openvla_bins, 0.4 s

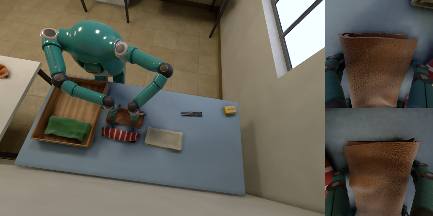R -357 51 1138, -10 37 92, 12 -92 38, 126, tips 0 -82 142, 12 80 143, -12 81 143. L -206 82 1144, -11 38 92, -13 91 -39, 126, tips 0 84 141, 12 -84 140, -12 -83 141. Base. Camera 1117, 10 -37 -92

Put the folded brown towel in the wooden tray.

128 125 126 128 128 128 241 128 140 132 128 119 131 128 119 131 128 126 126 128 128 128 255 128 126 129 128 128 129 128 131 130 128 128 128
